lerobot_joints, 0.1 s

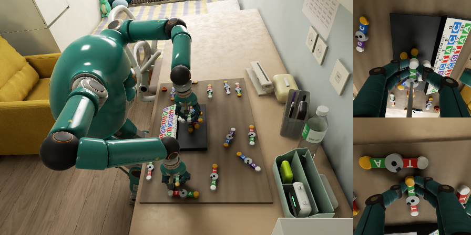R joints 71 109 -70 121 98 -59 -150, 367 -411 780, -3 9 -100, -100 0 3, 11, tips 0 -17 146, 12 11 146, -12 11 146. L joints 128 11 -84 75 -81 88 -89, 422 -156 873, 5 11 -99, -100 -1 -5, 11, tips 0 16 145, 12 -12 146, -12 -11 146. Torso joints 391. Base. Camera 498 -884 1588, -13 71 -69, 99 6 -13
{"right_j1.pos": 70.9, "right_j2.pos": 108.9, "right_j3.pos": -70.1, "right_j4.pos": 120.9, "right_j5.pos": 98.2, "right_j6.pos": -58.6, "right_j7.pos": -150.3, "right_grip.pos": 9, "right_thumb_x.pos": 0.0, "right_thumb_y.pos": -17.2, "right_thumb_z.pos": 145.6, "right_index_x.pos": 11.5, "right_index_y.pos": 11.2, "right_index_z.pos": 146.5, "right_middle_x.pos": -11.5, "right_middle_y.pos": 11.3, "right_middle_z.pos": 145.9, "left_j1.pos": 127.6, "left_j2.pos": 10.8, "left_j3.pos": -84.2, "left_j4.pos": 75.0, "left_j5.pos": -81.4, "left_j6.pos": 88.1, "left_j7.pos": -88.8, "left_grip.pos": 8, "left_thumb_x.pos": 0.0, "left_thumb_y.pos": 16.2, "left_thumb_z.pos": 145.2, "left_index_x.pos": 11.5, "left_index_y.pos": -11.9, "left_index_z.pos": 146.0, "left_middle_x.pos": -11.5, "left_middle_y.pos": -11.1, "left_middle_z.pos": 145.7, "t1.pos": 390.8, "forward.pos": 0.0, "left.pos": 0.0, "turn_left.pos": 0.0}

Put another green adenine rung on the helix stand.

{"right_j1.pos": 70.8, "right_j2.pos": 108.7, "right_j3.pos": -70.2, "right_j4.pos": 120.8, "right_j5.pos": 98.3, "right_j6.pos": -59.0, "right_j7.pos": -150.2, "right_grip.pos": 0, "right_thumb_x.pos": 0.0, "right_thumb_y.pos": -0.2, "right_thumb_z.pos": 138.5, "right_index_x.pos": 11.5, "right_index_y.pos": -1.6, "right_index_z.pos": 141.7, "right_middle_x.pos": -11.5, "right_middle_y.pos": 1.6, "right_middle_z.pos": 142.0, "left_j1.pos": 127.5, "left_j2.pos": 10.8, "left_j3.pos": -84.2, "left_j4.pos": 75.1, "left_j5.pos": -81.5, "left_j6.pos": 88.1, "left_j7.pos": -88.7, "left_grip.pos": 0, "left_thumb_x.pos": 0.0, "left_thumb_y.pos": 0.8, "left_thumb_z.pos": 138.7, "left_index_x.pos": 11.5, "left_index_y.pos": 1.0, "left_index_z.pos": 140.2, "left_middle_x.pos": -11.5, "left_middle_y.pos": -1.3, "left_middle_z.pos": 141.6, "t1.pos": 390.7, "forward.pos": 0.0, "left.pos": 0.0, "turn_left.pos": 0.0}
